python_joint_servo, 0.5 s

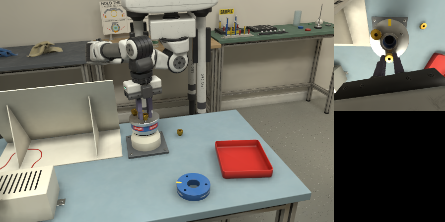R joints 72 103 -73 102 -73 103 -165, 687 -155 144, 0 0 -100, -32 95 0, 20. Torso joints 556. Base. Camera 1557 -156 588, -89 7 -45, 10 99 -4
arm.servo_j([1.257, 1.796, -1.282, 1.783, -1.280, 1.801, -2.879])
arm.gripper.move(0.020)
torso.move(0.556)
base.move(0.000, 0.000, 0.000)

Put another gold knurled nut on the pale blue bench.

arm.servo_j([1.234, 1.874, -1.238, 1.748, -1.195, 1.832, -2.801])
arm.gripper.move(0.009)
